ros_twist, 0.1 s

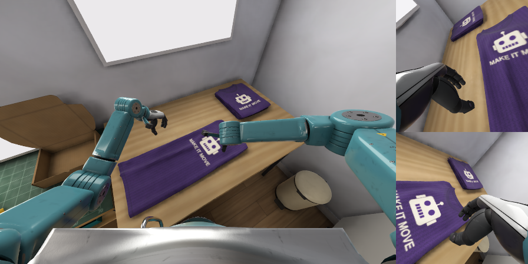R 452 -134 142, -5 3 -100, 85 -53 -6, 46, tips 15 16 124, 21 77 125, 4 77 125. L 551 196 138, -9 5 -99, -87 49 11, 46, tips 15 -16 125, 21 -77 125, 4 -77 126. Base. Head 0 52. Camera 122 0 663, 62 0 -79, 0 -100 0

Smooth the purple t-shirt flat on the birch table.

right_twist: {linear: {x: -0.075, y: 0.107, z: -0.029}, angular: {x: -0.02, y: -0.04, z: -0.36}}
right_gripper: {position: 0.046}
right_thumb: {thumb_x: 0.000, thumb_y: 0.000, thumb_z: 0.000}
right_index: {index_x: 0.000, index_y: 0.000, index_z: 0.000}
right_middle: {middle_x: 0.000, middle_y: 0.000, middle_z: 0.000}
left_twist: {linear: {x: 0.011, y: -0.057, z: -0.028}, angular: {x: -0.01, y: -0.08, z: -0.45}}
left_gripper: {position: 0.046}
left_thumb: {thumb_x: 0.000, thumb_y: 0.000, thumb_z: 0.000}
left_index: {index_x: 0.000, index_y: 0.000, index_z: 0.000}
left_middle: {middle_x: 0.000, middle_y: 0.000, middle_z: 0.000}
cmd_vel: {linear: {x: 0.000, y: 0.000}, angular: {z: 0.00}}
head: {pan: 0.00, tilt: 0.00}
